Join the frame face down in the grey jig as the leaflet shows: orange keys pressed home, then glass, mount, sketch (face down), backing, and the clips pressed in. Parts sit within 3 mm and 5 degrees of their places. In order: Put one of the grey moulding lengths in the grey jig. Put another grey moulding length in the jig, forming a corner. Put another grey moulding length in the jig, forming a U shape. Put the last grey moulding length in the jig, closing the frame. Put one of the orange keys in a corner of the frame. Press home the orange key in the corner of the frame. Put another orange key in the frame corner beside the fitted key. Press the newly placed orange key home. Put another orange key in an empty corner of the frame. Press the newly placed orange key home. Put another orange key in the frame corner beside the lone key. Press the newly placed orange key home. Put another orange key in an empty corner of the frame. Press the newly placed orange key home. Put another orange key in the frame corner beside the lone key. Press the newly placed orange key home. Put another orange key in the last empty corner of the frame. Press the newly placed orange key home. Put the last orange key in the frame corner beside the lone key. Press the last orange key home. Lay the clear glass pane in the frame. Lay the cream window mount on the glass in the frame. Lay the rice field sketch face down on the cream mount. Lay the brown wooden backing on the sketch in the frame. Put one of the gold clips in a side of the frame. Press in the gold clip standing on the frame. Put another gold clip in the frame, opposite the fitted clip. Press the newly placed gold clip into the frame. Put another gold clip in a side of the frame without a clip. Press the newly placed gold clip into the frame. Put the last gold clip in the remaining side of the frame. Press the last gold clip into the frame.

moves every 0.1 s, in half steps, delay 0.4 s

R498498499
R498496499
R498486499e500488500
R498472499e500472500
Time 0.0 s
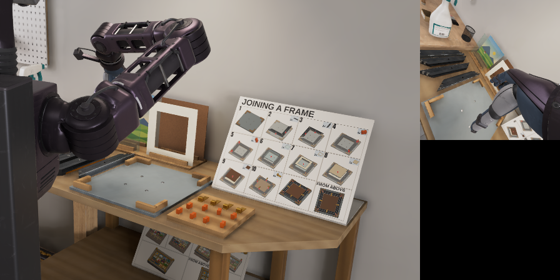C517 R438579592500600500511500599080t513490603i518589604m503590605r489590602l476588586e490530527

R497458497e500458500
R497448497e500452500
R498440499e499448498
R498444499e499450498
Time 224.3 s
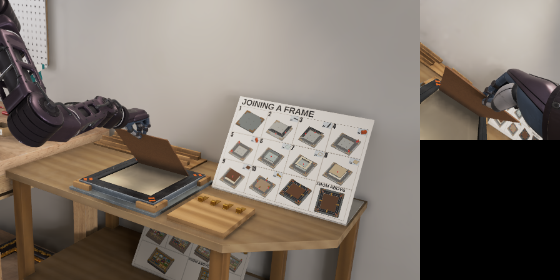C517 R457605597529585544548447570000t513532604i520543606m505544605r491536547l482535543e416570497

R488518487491496505500t500496499i501505500m500506500e500490492
R489520484491496505500t501485499i500516500m500516500r500498502l501498502e497490490
R493514490t501484499i500514500r500499502l500499502
Rt500485499i499511500r500498505l500499505
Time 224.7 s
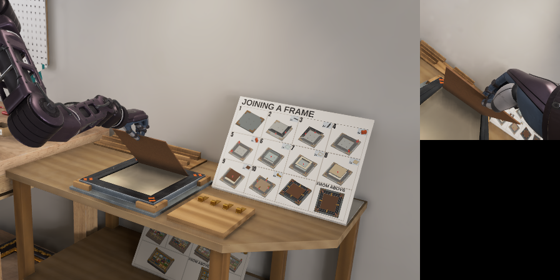C517 R456606597527587541548451573002t512530605i520544605m505544605r491536547l482535543e415571497

R498500501r500500504l500499504
Rr500500502l500500503
Rt500499500r500500502
Rt500502501l501500501
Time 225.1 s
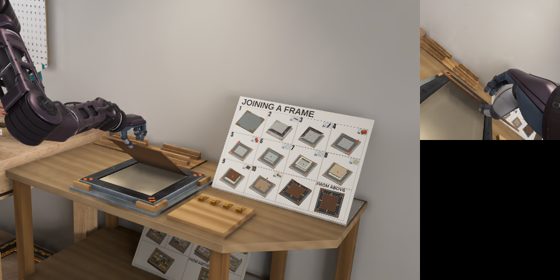C517 R454609594524589538548455576031t513515604i521558605m505559605r491535549l482534545e415569496

Rt500504501r500500502
Rt500505501
Rt500506500r500500501l500500501
Rt500506500
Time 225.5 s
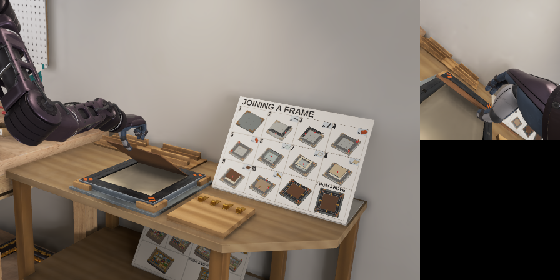C517 R454609594524589538548455576039t513509603i520561605m505561605r491534553l481534549e415569496

Rt500505500
Rt500504500
hold
hold
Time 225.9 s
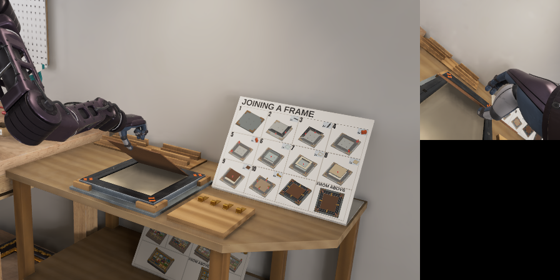C517 R454609594524589538548455576035t512513604i520561605m505561605r492534555l482533550e415569496

hold
hold
R499500504
R502500506
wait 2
R499500502t501500500
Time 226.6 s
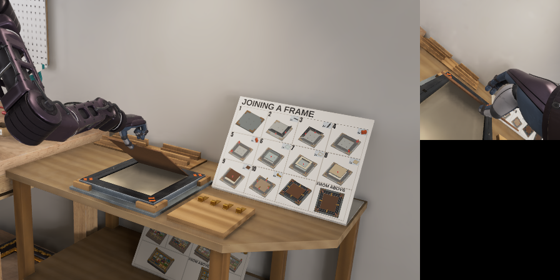C517 R454609594524589538548455576031t513517604i520561605m505561605r492534555l482533550e415569496

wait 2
R500500506e502506506
R503502512e501510510
Re503508510
R502500506t499500500
hold
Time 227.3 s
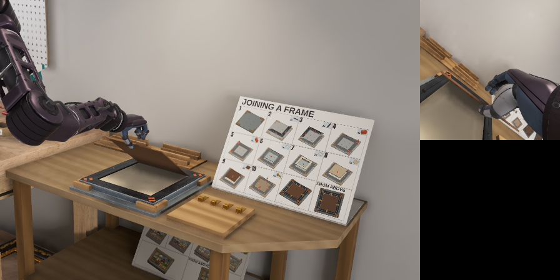C517 R455609594524589538548455576031t513517605i520561605m505561605r492534555l482533550e415569496

hold
hold
hold
hold
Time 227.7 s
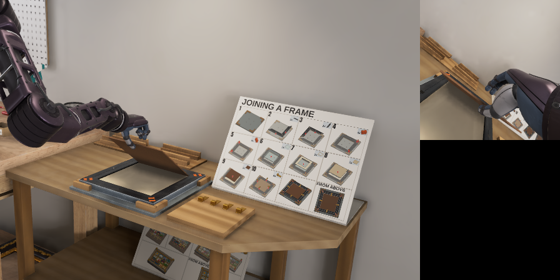C517 R455609595524589538548455576031t513517605i520561605m505561605r492534555l482533550e415571497

R497500503
Re500508500
R497500503e504510499
Re508512498
Re512510497
Re513514494
Re517516495
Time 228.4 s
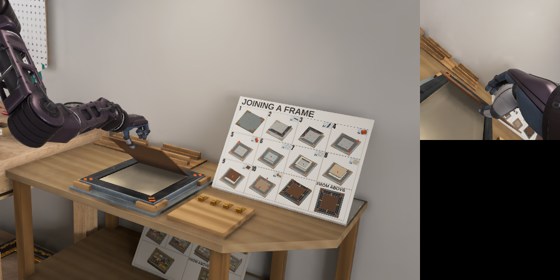C517 R455609595524589538548455576032t512516605i520561605m505561605r492534555l482533550e415571497

Re517518495
Rt500500499e517518495
Re517518495
Re517518495
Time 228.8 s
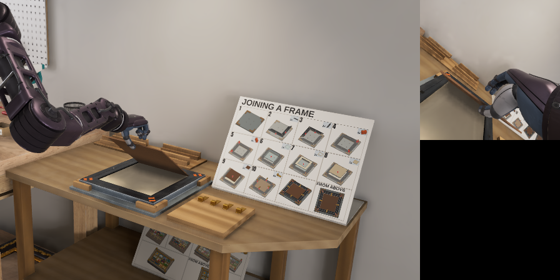C517 R455610595524589538548455576032t512516605i520561605m505561605r492534555l482533550e417574496

Re518518497
Re518518497
Rt500500501e518518497
Re516518497
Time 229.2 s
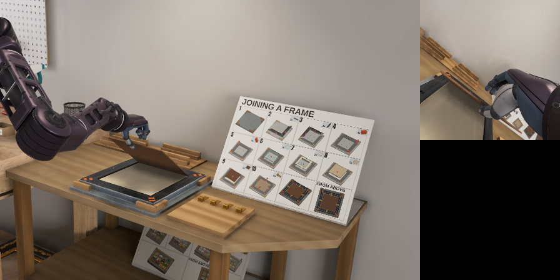C517 R455609596524589538547455576032t512516604i520561605m505561605r492534555l482533550e420577495

Re514516498
Rt501501500e512514499
Re510512499
R499502502
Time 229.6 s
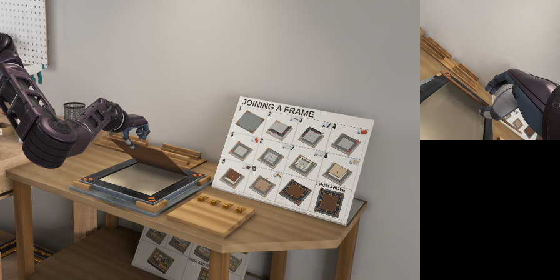C517 R455609595524589538548455576032t512516604i520561605m505561605r492534555l482533550e423581495

Re504508501
Rt500501500
hold
hold
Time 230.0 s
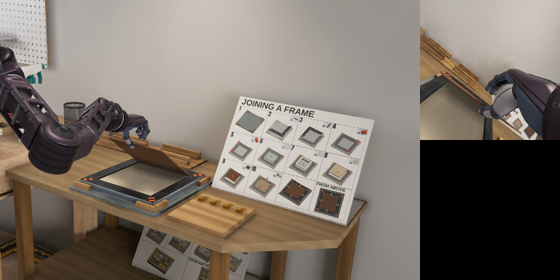C517 R455609595524589538548455576032t513516605i520561605m505561605r492534555l482533550e426584494

Rt500501500
hold
hold
R495506497499500502500t500501500
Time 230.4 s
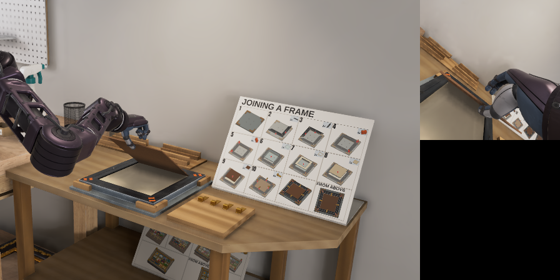C517 R455609595524589538548455576032t513516605i520561605m505561605r492534555l482533550e426585494

R491514492497498503500e500484492
R487524485495498504500e498474486
R486532481494498502500e495472485
R484540480495498504500e492480486
R484546480495498504500t499501500e494480487
R486550481493498504500e495488491
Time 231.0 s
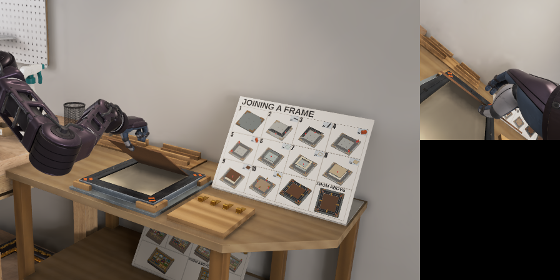C517 R454611594523590537548457576032t513517605i520561605m505561605r492534555l482533550e426584493

R487550483e496490495
R490552486496500501500e495502497
R490552488e496506499
R492546494t500500499e499510502
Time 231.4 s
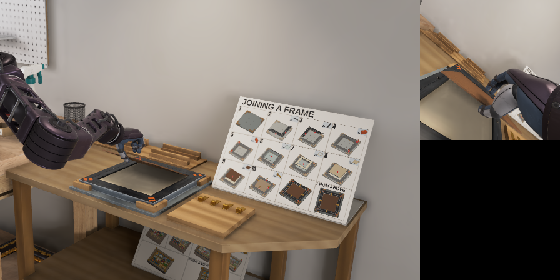C517 R452619590520592534548460579031t513517605i520561605m505561605r492534555l482533550e425580490

R495538497e497514503
R496528499
R498520501
R496510499
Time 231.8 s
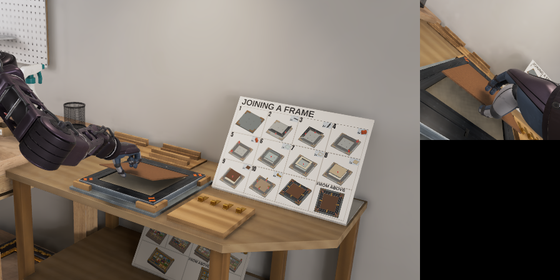C517 R450630587519593532548462579031t512517605i520561605m505561605r492534555l482533550e424580490

Rt501500501
R495500497
R494498495e501490498
R493500492e500486494
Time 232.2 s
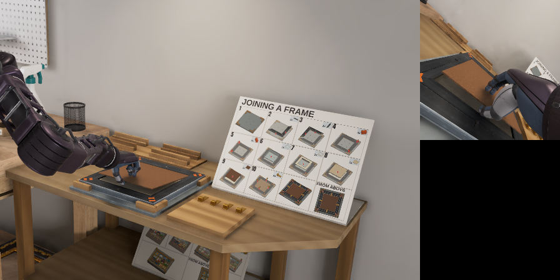C517 R449635586519593532548462579032t512516604i520561605m505561605r492534555l482533550e423583490

R493498492e500484494
R494488493t500499500
R495478497
R498472501t500501500
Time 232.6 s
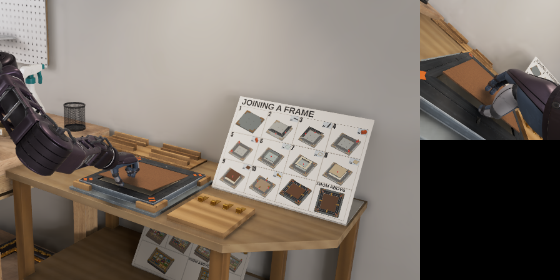C517 R449635585519593532548463579031t513517605i520561605m505561605r492534555l482533550e422583489

R499472502
R499480502
hold
hold
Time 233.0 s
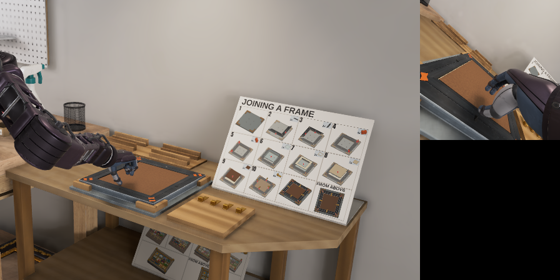C517 R448632584519593532548463579032t513516605i520561605m505561605r492534555l482533550e422579488

hold
hold
Rt499498501i499504501m500496499
Rt499489501i498513501m499486490
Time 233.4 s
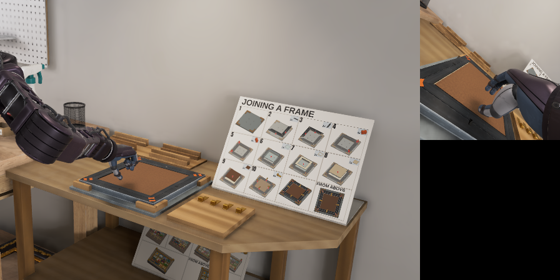C517 R448629584519593532548463579031t513517605i520561605m505561605r492534555l482533550e423576488

Rt499479500i496522500m499477473
Rt500476498i494522498m500481465
Rt501482497i495515497m501491471
Rm501498487
Rm500499495
Rt500499500m500500497
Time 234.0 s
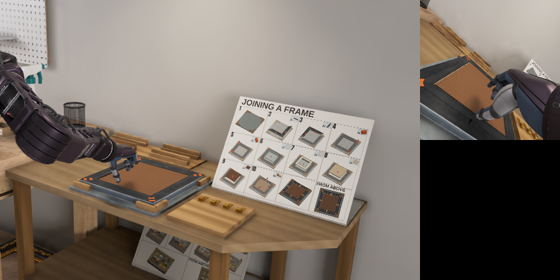C517 R448629584519593532548463579044t512503606i517579607m504541585r492534555l482533550e423576488

hold
R499492502e502490499
R497478503e502476499
R497464503e502462499
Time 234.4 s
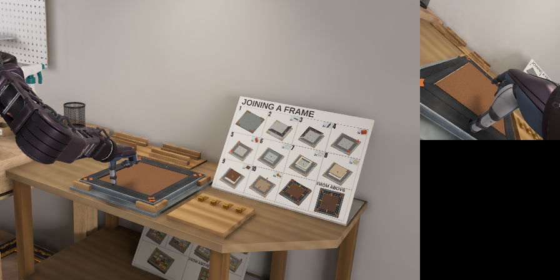C517 R448629584519593532548463579060t513489603i513589604m505536564r492534555l482533550e423576488

R498452501e502452499
R498446501e502448499
R499450502e502450499
R499452502e501452502
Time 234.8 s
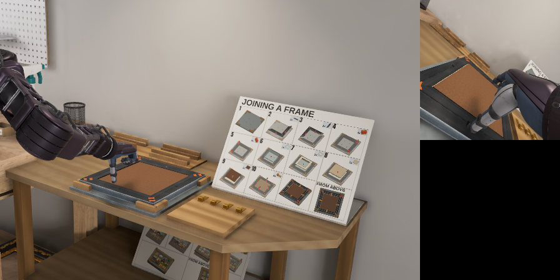C517 R448626584519593532548463579060t513489603i513589604m505536562r492534555l482533550e423574488

R499452502e500452500
R499452502e500452500
R499452502e500452500
R499450502e500450500
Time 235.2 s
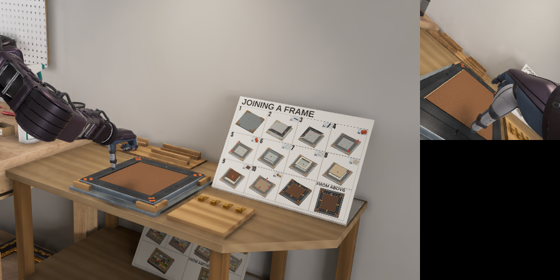C517 R448616584519593532548463580060t513490603i513589604m505536562r492534555l482533550e423564487

R499448502e500448500
R499448502e500448500
R499458502e500456500
R499472502e498468501
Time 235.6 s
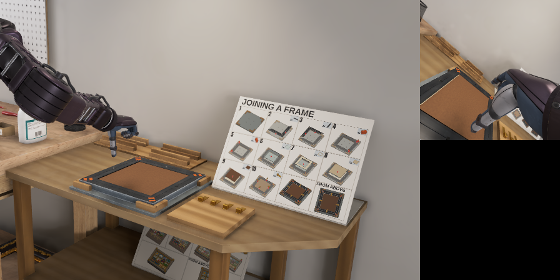C517 R448607584519593532548463580060t513490603i513589604m505536562r492534555l482533550e423555487

R499486502e499486502
hold
hold
hold
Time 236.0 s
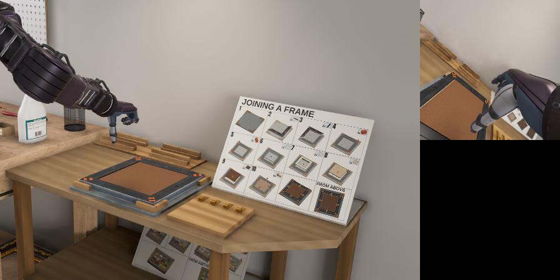C517 R448598584519593532548463580060t513490603i513589604m505536562r492534555l482533550e423545487

hold
B500499500
B499493497
B497483492
B496471487
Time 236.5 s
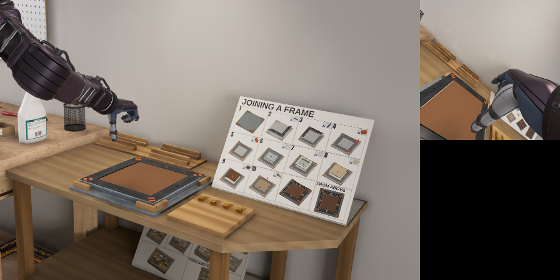C517 R448597584519593532548463579060t513490603i513589604m505536562r492534555l482533550e423543488

B494461482
B493453479
B492450478
R498500501 B493452478
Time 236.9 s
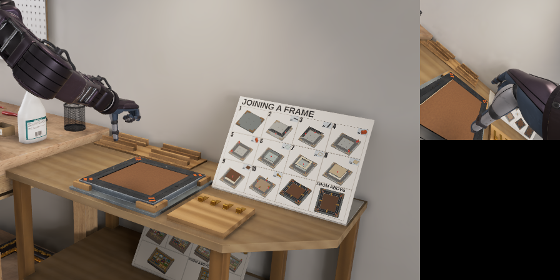C517 R451596582520593532548463579060t513490603i513589604m505536562r492534555l482533550e426543486

B493455479
B494462483
B496472487
B498484493
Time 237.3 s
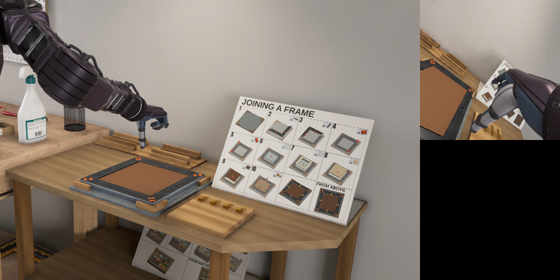C517 R473597569521593531553463576060t513490603i513589604m505536562r492534555l482533550e441543475

hold
hold
hold
hold
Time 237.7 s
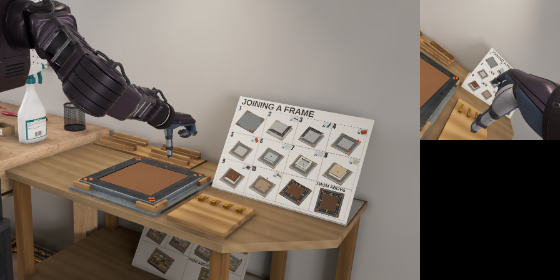C517 R490597556523593530557463573060t513490603i513589604m505536562r492534555l482533550e453543464

hold
hold
hold
hold
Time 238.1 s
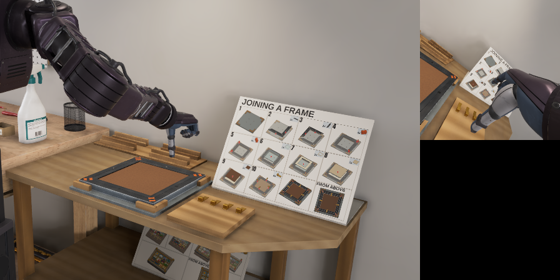C517 R490596556523593529557462573060t513490603i513589604m505536562r492534555l482533550e454543463

hold
hold
hold
R524540518490496507500t500510501i500490501
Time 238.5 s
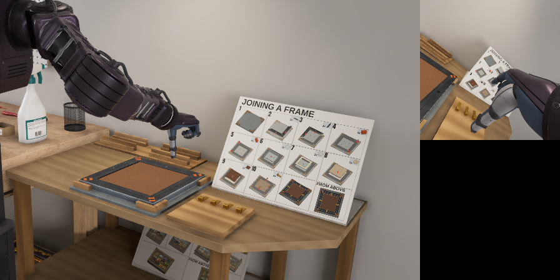C517 R491597555523593529557463573060t513490603i513589604m505536562r492534555l482533550e454543463

R550582535479492514500t500511501i500489501
R568606547473488521500t500514501i500487501
R569604544471488521500t500512500i500487500e622468616
R559586537474490516500t500512500i500487500e614446633
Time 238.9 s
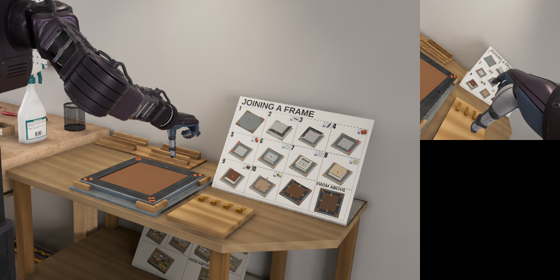C517 R491597555523593529557463573060t513490603i513588604m505536562r492534555l482533550e454543463

R546570528478494511500t500512500i500489500e599436644
R537562527482494510500t500511500i500493500e573454641
R530564524486494508500t500508500i500495500e551480631
R525562520490496507500t500498500e532500614
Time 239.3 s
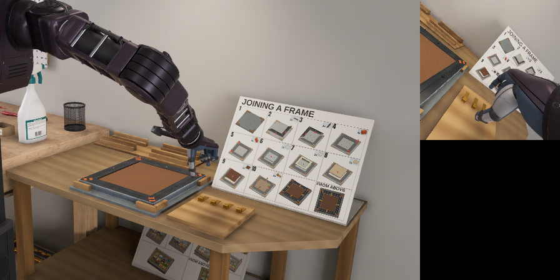C517 R504617563508599513555484582034t513507605i513570605m505536562r492534555l482533550e475541480

R512550511493498504500t500503499i500491499m500500499l500500499e515510579
Rt500501500i500499500m500501500l501500500
R498506501t500507499i500496499
Rt500499500i500502500m500500501
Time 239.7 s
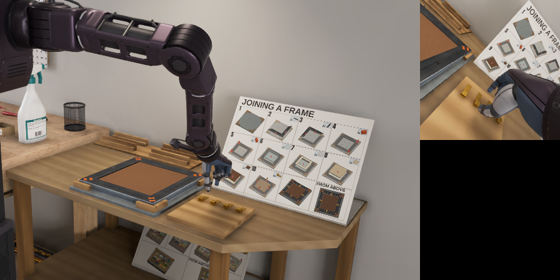C517 R511630567502600502551497586017t513519605i513561605m505536562r492534555l482533550e490532507

Rt499500500
Rt500499500
hold
hold
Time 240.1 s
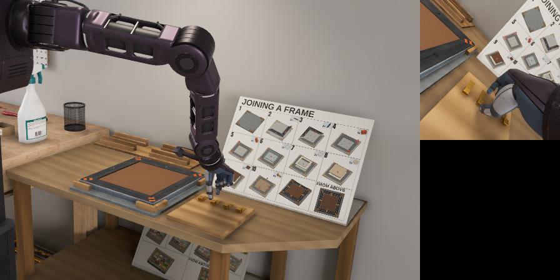C517 R512636568500600500551500586013t513521604i513557605m505537562r492534555l483533550e492533517

R496496499
R496494499
hold
hold
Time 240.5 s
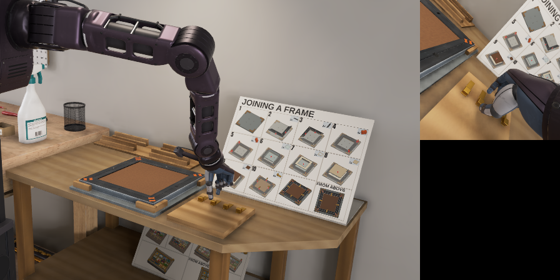C517 R512636568500600500551500586014t513520604i513558605m505536563r492534555l483533550e492533517

hold
R498510501t500504500i500497500
R498520499498500501500
R496524499t500504500i500497500
